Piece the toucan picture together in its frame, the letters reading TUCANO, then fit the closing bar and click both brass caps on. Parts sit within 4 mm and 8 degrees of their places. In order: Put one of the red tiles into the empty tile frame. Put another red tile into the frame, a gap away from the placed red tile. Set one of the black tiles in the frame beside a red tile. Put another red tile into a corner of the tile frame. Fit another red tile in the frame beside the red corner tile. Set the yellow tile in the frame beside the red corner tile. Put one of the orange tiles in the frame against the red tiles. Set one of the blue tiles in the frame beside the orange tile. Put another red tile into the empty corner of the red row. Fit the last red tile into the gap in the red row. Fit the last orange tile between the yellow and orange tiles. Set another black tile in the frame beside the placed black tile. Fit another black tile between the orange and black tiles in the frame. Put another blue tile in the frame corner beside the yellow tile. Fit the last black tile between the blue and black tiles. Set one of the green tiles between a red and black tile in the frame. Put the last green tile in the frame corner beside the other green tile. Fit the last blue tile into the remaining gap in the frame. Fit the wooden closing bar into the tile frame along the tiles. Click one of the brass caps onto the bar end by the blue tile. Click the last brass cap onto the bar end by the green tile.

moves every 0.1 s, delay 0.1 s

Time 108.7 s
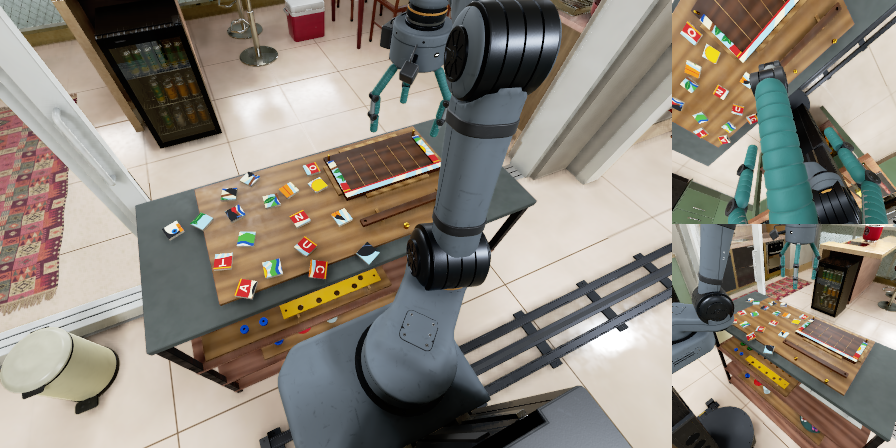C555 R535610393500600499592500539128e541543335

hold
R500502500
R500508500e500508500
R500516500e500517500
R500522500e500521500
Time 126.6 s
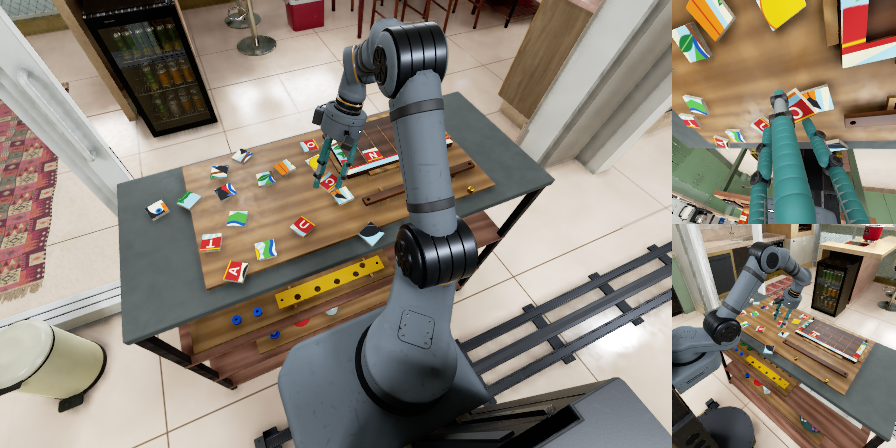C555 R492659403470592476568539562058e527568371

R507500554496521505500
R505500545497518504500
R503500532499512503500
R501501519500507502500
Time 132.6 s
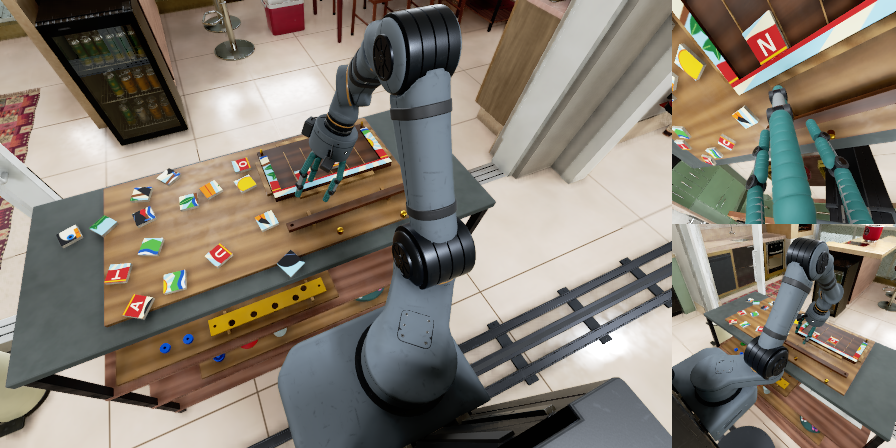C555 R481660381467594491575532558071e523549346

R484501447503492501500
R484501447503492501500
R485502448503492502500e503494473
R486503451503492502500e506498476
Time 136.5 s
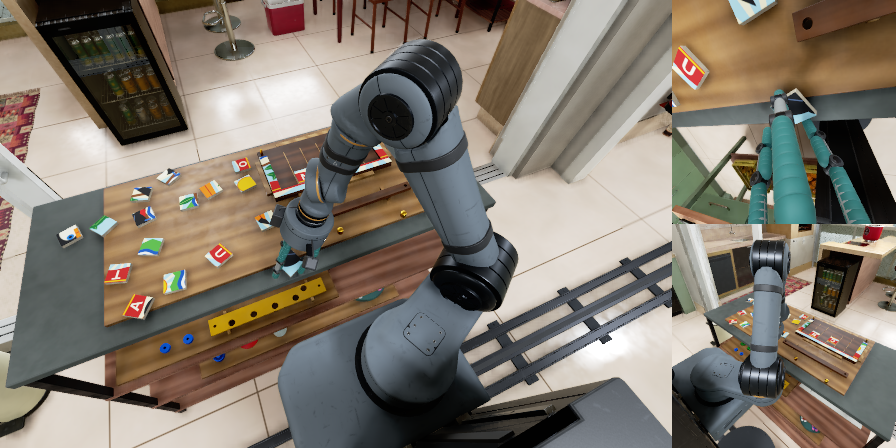C555 R469672339465593492558529576059e519551328

R499479517498502500500
R498477529497504500500
R498478541496506499500
R498484551496507499500
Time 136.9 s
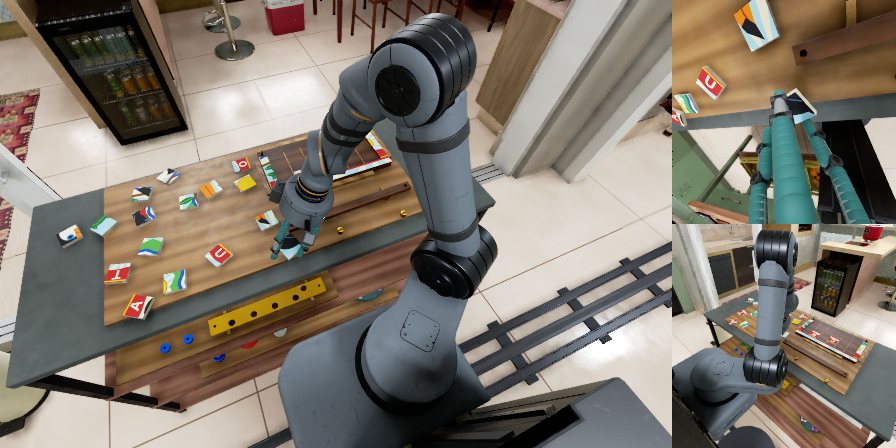C555 R468662351464593489562532571058e521547333

R498492556495508499500
R498497558495508500500
R498499560496508501500
R498499559496509501500
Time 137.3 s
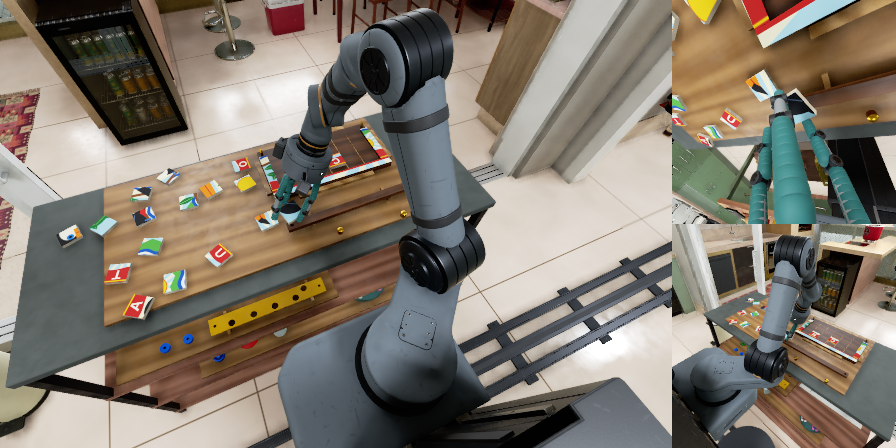C555 R468660376464592485570538560058e518553349

R498499558496509501500
R498500558496508501500
R498501559496508502500
R498501558496509502500
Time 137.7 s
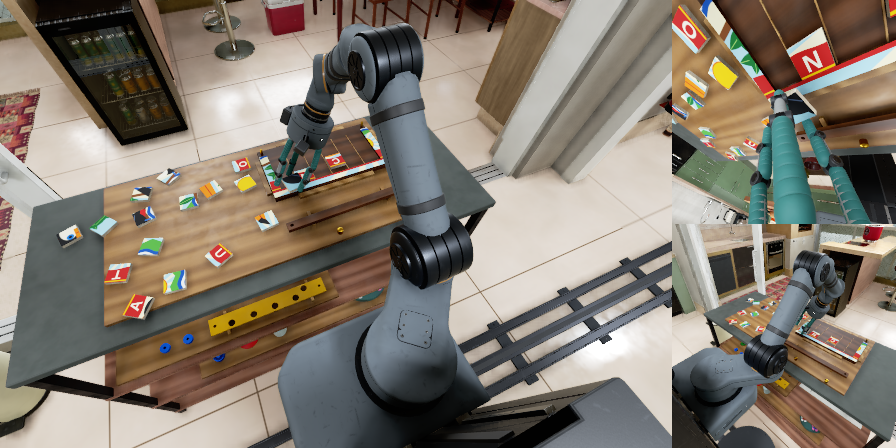C555 R467660402460590482576543548058e516565366

R498502556496508502500
R497503550497507502500
R497504542498506502500
R498503529499504501500
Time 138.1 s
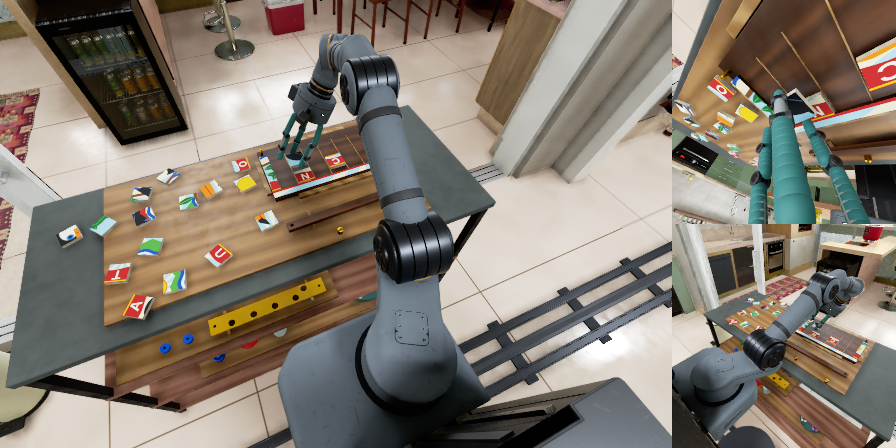C555 R466661423457588480580548536058e513585381

R498502517500503501500
R498500507
R499499502
hold
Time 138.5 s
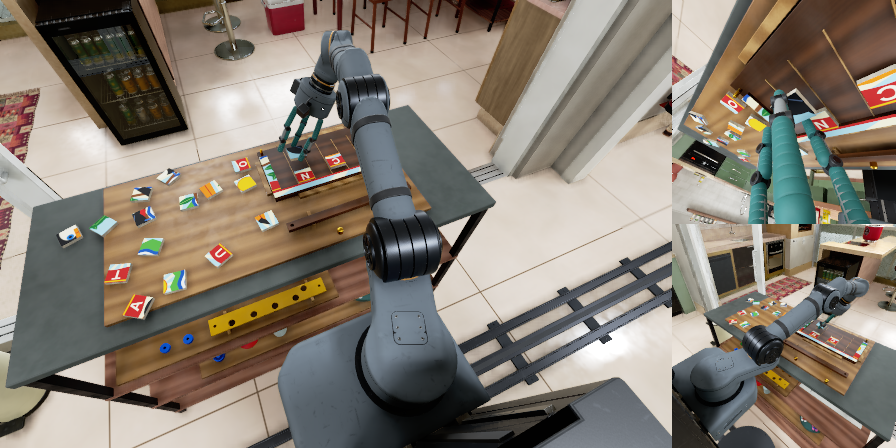C555 R466661428455587481581548534058e511592384

hold
hold
R499503499
R499507498
R499511499
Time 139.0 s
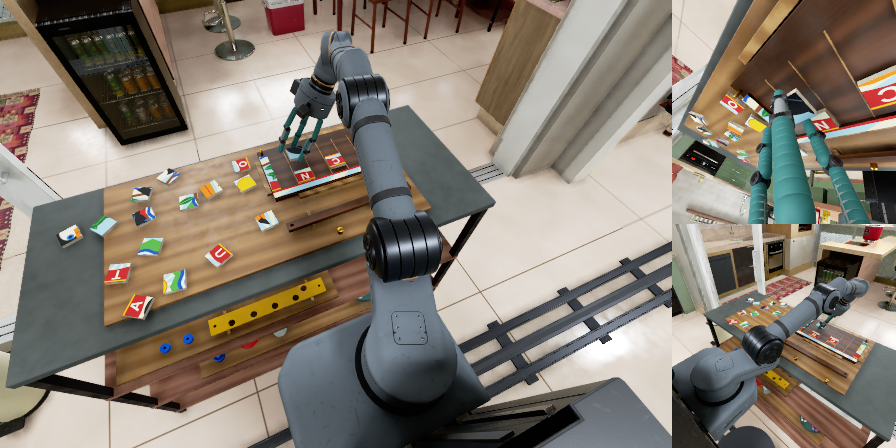C555 R466663427455587481581548534058e511592384

R499513500
R499512500500499500500
R500508500
R501504501
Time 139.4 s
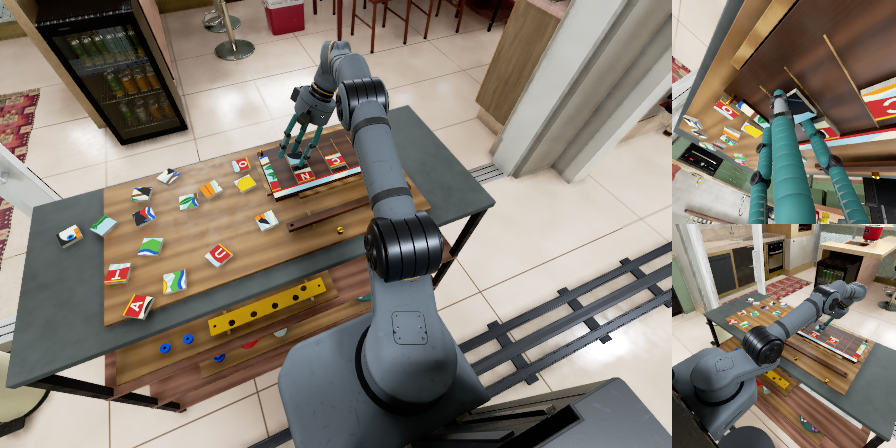C555 R466668427455587481580549535058e511594385

R502502501501500499500
R501502500503500494500
R499502499504500491510
R499501499503500493508
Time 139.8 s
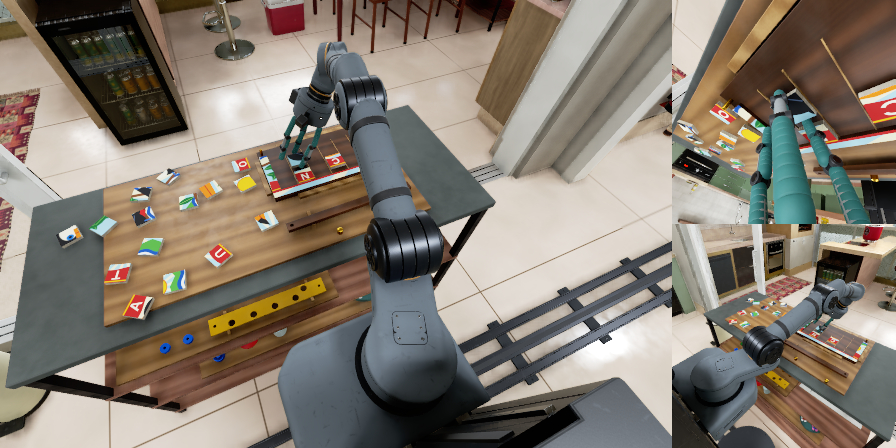C555 R466669427462591484584541536061e509591383

R499500500
hold
hold
hold
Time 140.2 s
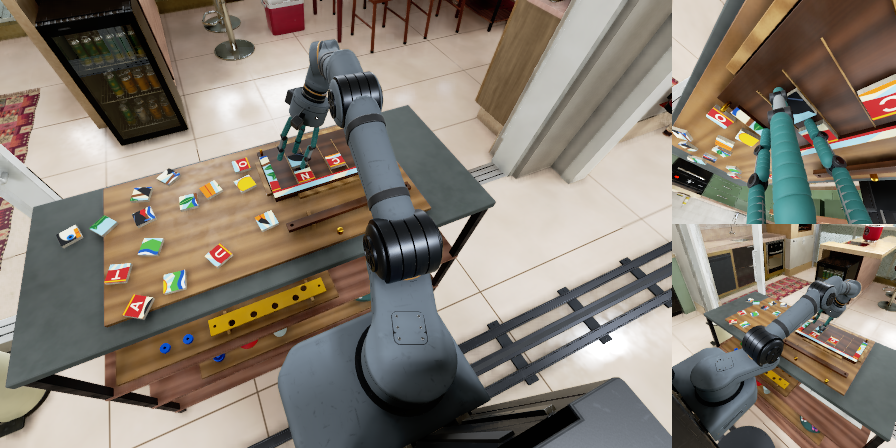C555 R466669427464592485585539537066e508590383

hold
hold
R501501500
R501501499
hold
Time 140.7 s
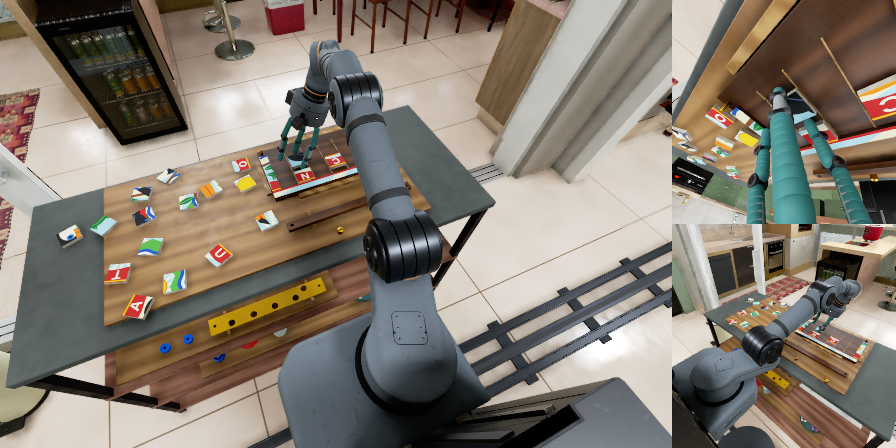C555 R466669427464592485585539537066e508590383

hold
hold
R500498500
R500491500e501493500
R500482500e501484500
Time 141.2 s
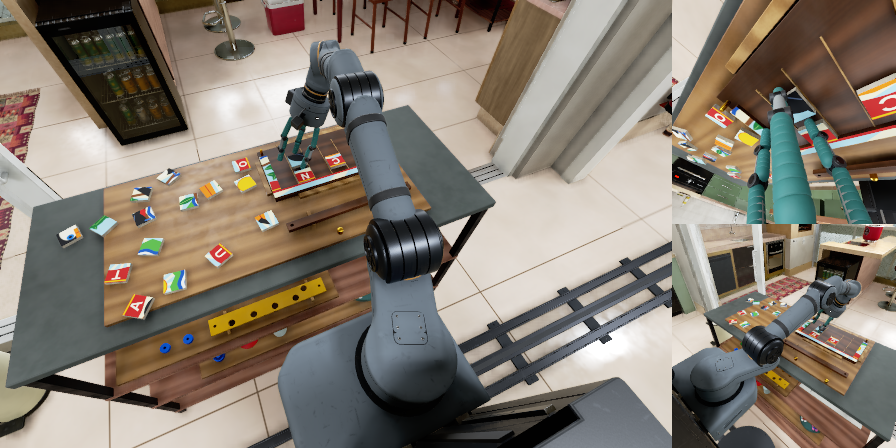C555 R466669427464592485585539537066e508590382

R500478500e500479500
R500479500e500479500
R500483500e500481500
R500490500e500488500
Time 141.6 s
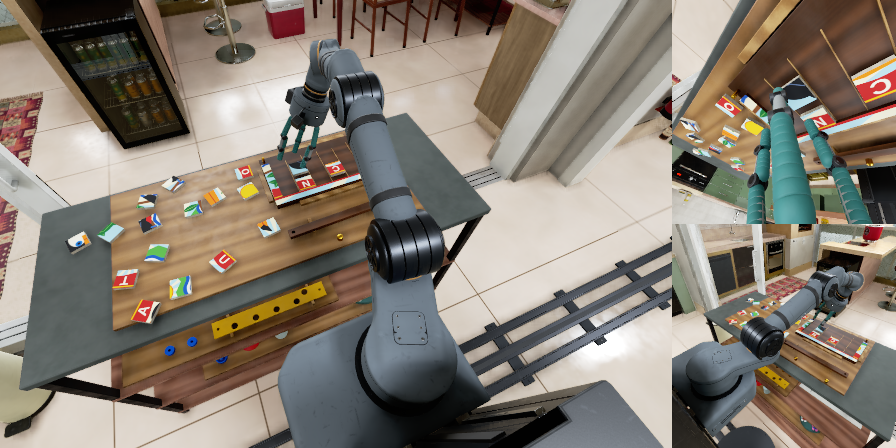C555 R466669427464592485585539537066e508590383

hold
hold
hold
hold
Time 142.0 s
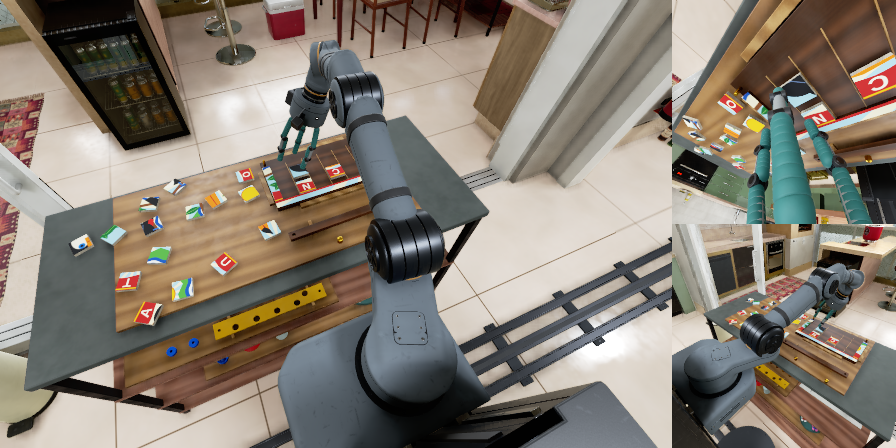C555 R466669427464592485585539537066e508590382

R499499498501502498500
R498499494501506496500
R496500486502511492500
R495503479504516489460
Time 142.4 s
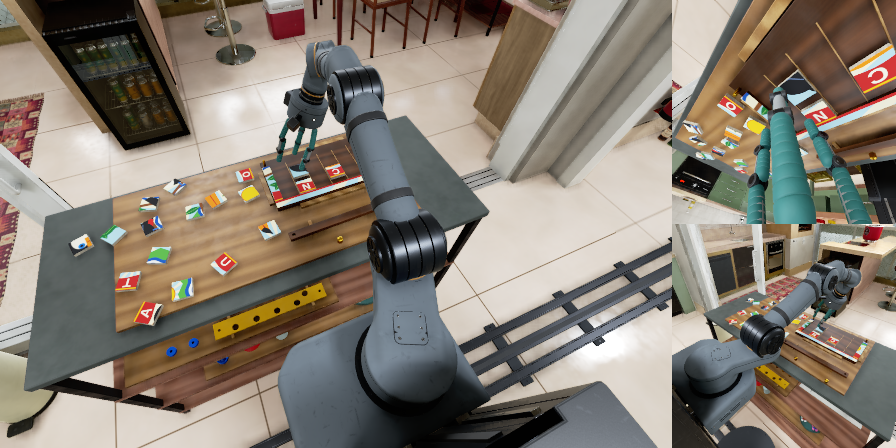C555 R465669424469595489590532529066e507582378

R494506472504519486460
R494510469502521484460
R493512472501521484460
R494512476500518486460
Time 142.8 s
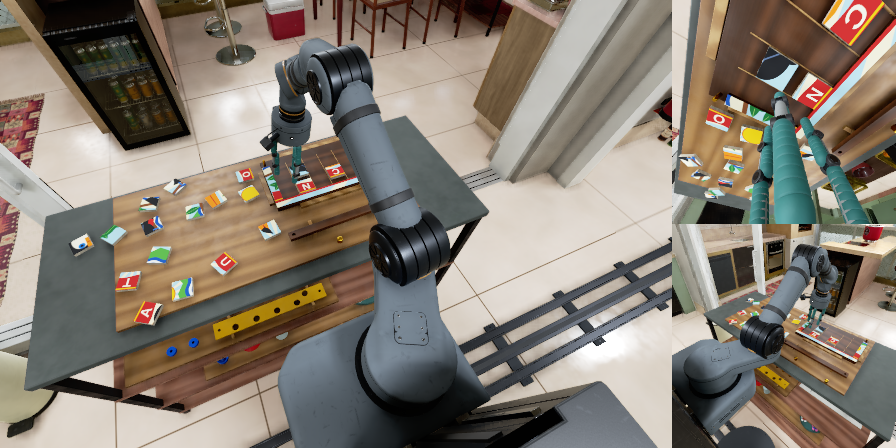C555 R462673412490599500599510501044e497571367

R497509484499513490463
R499506490499508494500
R500503496
R499501499500501499500
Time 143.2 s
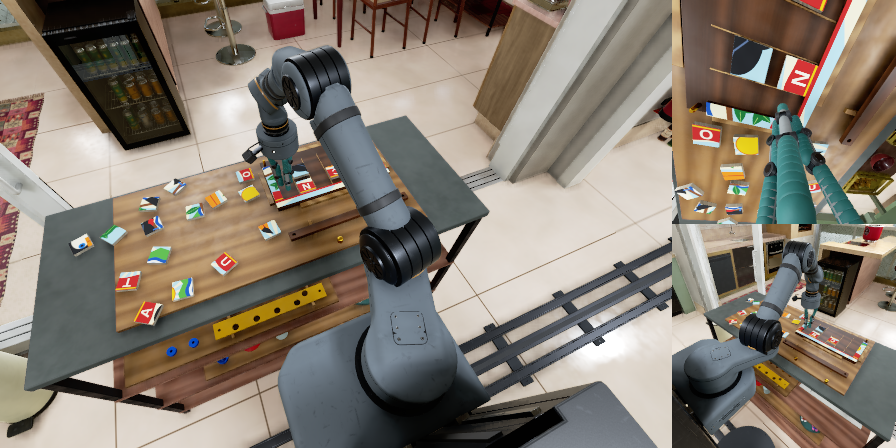C555 R461676407500600500599500488008e491571365

R500500500
hold
hold
R501503499
R501508497
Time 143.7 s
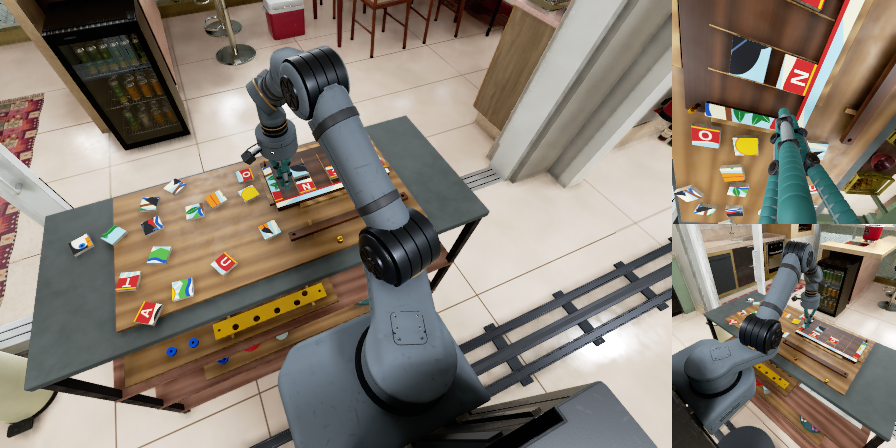C555 R461676407500600500599500487004e490571365

R501513497
R500516499
R500515500
R500510500
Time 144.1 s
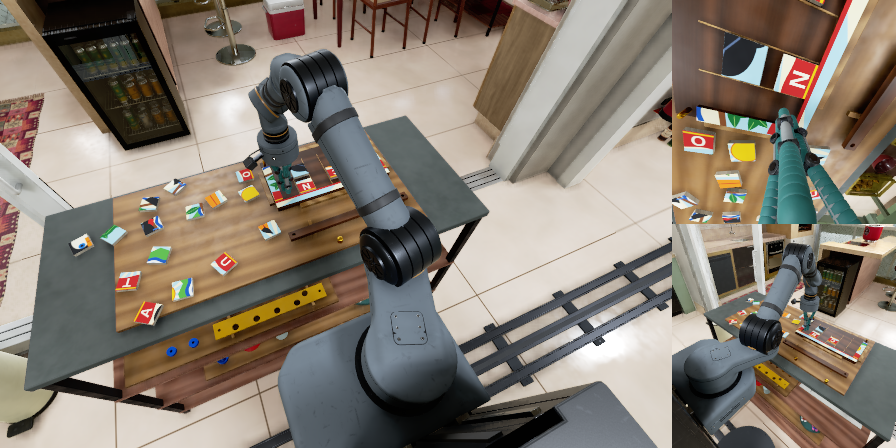C555 R462682406500600500599500487004e489574367

R501504498
R502501495
R503500492
R504500489
